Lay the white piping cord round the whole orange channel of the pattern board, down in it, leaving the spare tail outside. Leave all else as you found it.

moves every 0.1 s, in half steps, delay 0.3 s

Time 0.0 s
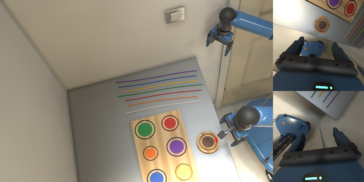C561 R548861493486599491419494558094e632821480 L547844375480598508464485592094e633815380

hold
R500504500 L500504500
R500514500e500516500 L500514500e500516500
R500528500e500532500 L500528500e500532500
R500540500e500540500 L500540500e500540500
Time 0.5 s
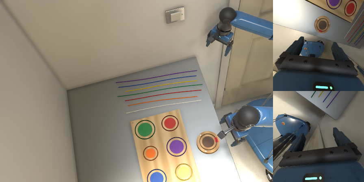C561 R548861493486599491419494558094e632821480 L547845375480598508464485592094e633815380

R500550500e503540500 L500550500e503542500
R500550500e503540500 L500550500e503542500
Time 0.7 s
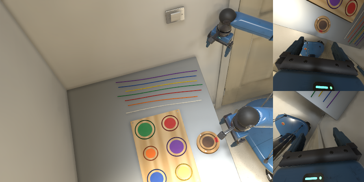C561 R548866493486599491419494558094e632824480 L547849375480598508464485592094e633819380

R500542500e500540500 L500542500e500540500
R500538500e500540500 L500538500e500540500
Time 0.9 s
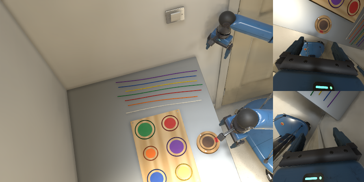C561 R548870493486599491419494558094e632829479 L547854375480598508464485592094e633823380

R500536500e500540500 L500538500e500540500
R500538500e500540500 L500538500e500540500
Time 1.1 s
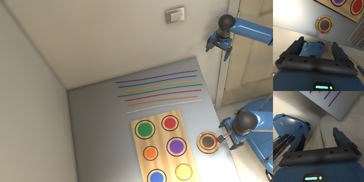C561 R548875493486599491419494558094e632833479 L547858375480598508464485592094e633828380

R500540500e500540500 L500538500e500540500
R500540500e500540500 L500538500e500540500
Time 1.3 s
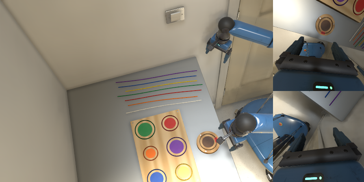C561 R548879493486599491419494558094e632838480 L547863375480598508464485592094e633832380

R500538500e500540500 L502538501e500540500
R500532500e500540500 L502532501e498540499
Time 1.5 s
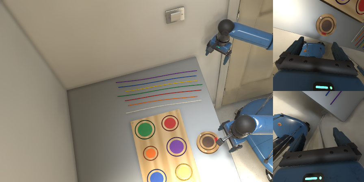C561 R548885493486599491419494558094e632842480 L547868375480598508464485592094e633837380

R502520501e497534500 L501520498e496532499
hold
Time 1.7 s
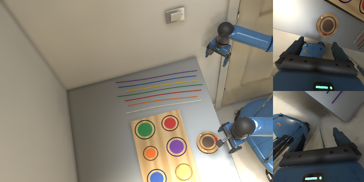C561 R548889493486599491419494558094e632847480 L547873375480598508464485592094e633841380

L500500500
hold
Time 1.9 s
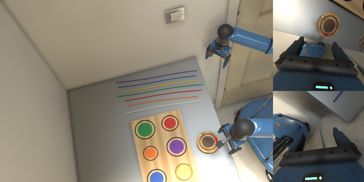C561 R548891493486599491419494558094e632851480 L547874375480598508464485592094e633845380

hold
hold
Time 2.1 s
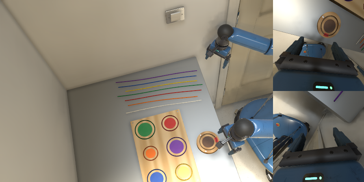C561 R548891493486599491419494558094e632851480 L547874375480598508464485592094e633845380

R490494477495504504491
R476486452488508509472
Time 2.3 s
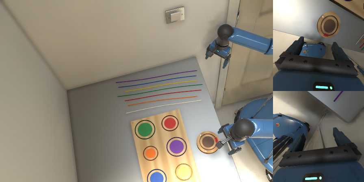C561 R548891493486599491419494558094e632851480 L547874375480598508464485592094e633845380

R463476429485512514500
R454470412480516517460
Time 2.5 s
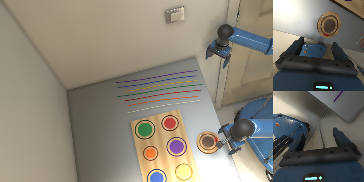C561 R546890490483598488420494560094e632851480 L547874375480598508464485592094e633845380

R451468403476516519460
R449468401476516519460
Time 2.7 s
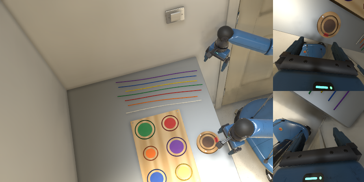C561 R543888484479597485423493563090e632851481 L547874375480598508464485592094e633845380

R449472401476516519470
R448478400476516519477
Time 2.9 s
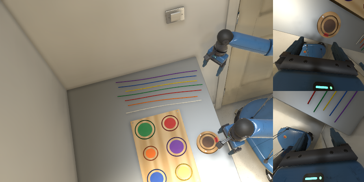C561 R538884473471593478427494568061e631851482 L547874375480598508464485592094e633845380

R448494403476516519500
R450510407478516519500
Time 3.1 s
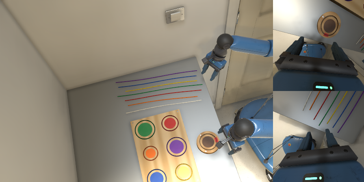C561 R532881462463589472432495573033e630851483 L547874375480598508464485592094e633845380

R461518425483512512500
R476520449488506509500
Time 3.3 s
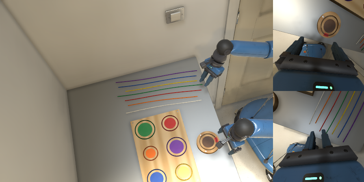C561 R525881449454582466439498579024e629851484 L547874375480598508464485592094e633845380

R488512473
hold
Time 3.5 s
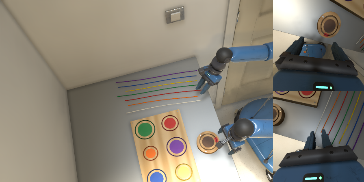C561 R522882443450579465441499581024e627851484 L547874375480598508464485592094e633845380

R500500500499500502500
hold
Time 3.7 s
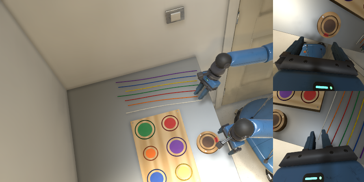C561 R520884439448577463442500581024e626851484 L547874375480598508464485592094e633845380

hold
R500522500500500500489
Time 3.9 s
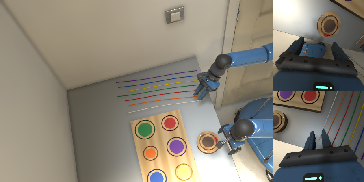C561 R520884439448577463442500582024e626851484 L547874375480598508464485592094e633845380

R500542500
R502546501
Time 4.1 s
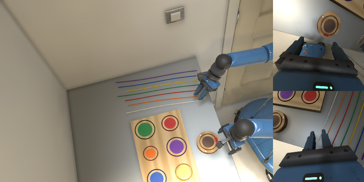C561 R520884439448577463442500582024e626851484 L547874375480598508464485592094e633845380

R502538501
R500526500
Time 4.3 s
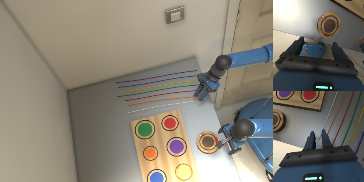C561 R520889439448577463442500582024e627851484 L547874375480598508464485592094e633845380

R500516500
hold
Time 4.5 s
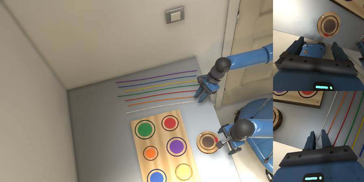C561 R520894439448577463442500582013e627851484 L547874375480598508464485592094e633845380

hold
R500508500501500498487
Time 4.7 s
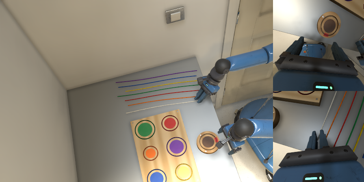C561 R520894439447576463442500582013e627851485 L547874375480598508464485592094e633845380

hold
hold
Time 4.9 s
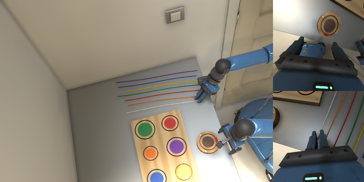C561 R520894439447576463442500582013e627851485 L547874375480598508464485592094e633845380

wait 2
R500508500
hold
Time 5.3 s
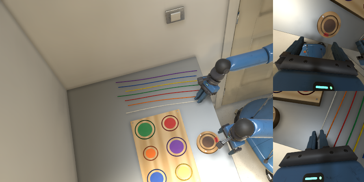C561 R520894439447576463442500582007e627851484 L547874375480598508464485592094e633845380

hold
R490474500501500498505
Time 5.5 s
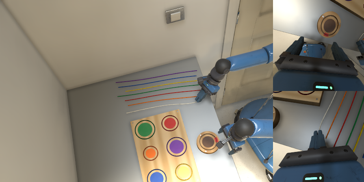C561 R520894439447576463442500582003e627851485 L547874375480598508464485592094e633845380

R478440499
R465418496500500500500
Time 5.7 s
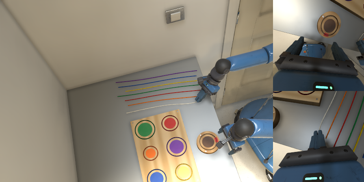C561 R520894439447576463442500582003e627851485 L547874375480598508464485592094e633845380

R460414497499498502500
R456412492
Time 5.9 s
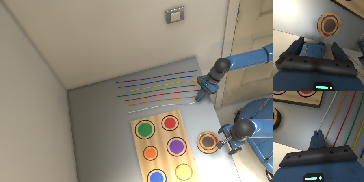C561 R518888439448577463442500582002e625851484 L547874375480598508464485592094e633845380

R456408485500498500500
R460406477499496502500
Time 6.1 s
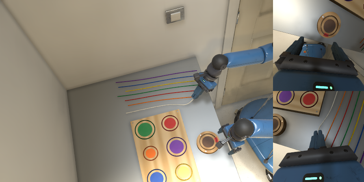C561 R512876438447576462441500581003e619852482 L547874375480598508464485592094e633845380

R463406469499496502500
R468406466499496502500
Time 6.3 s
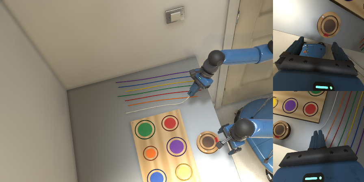C561 R508866436448576462441500581003e612851480 L547874375480598508464485592094e633845380

R473406467499496502500
R475402471499494502500
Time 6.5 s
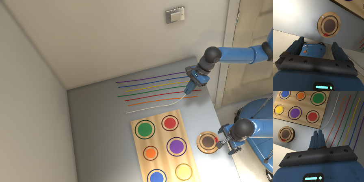C561 R504858434448576461440500580003e604850477 L547874375480598508464485592094e633845380

R476400479499494502500
R476400492496494502500
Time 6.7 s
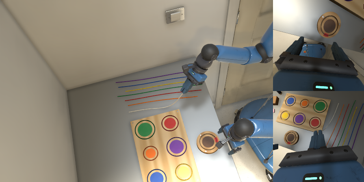C561 R501845429448575459438500579003e595848474 L547874375480598508464485592094e633845380

R476398502496494502500
R477398510499494502500
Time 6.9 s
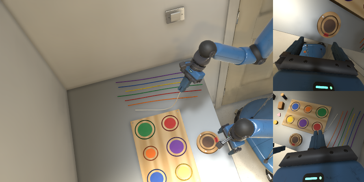C561 R498834427448574458436500577003e587844471 L547874375480598508464485592094e633845380

R478400516499494502500
R479406514498494503500
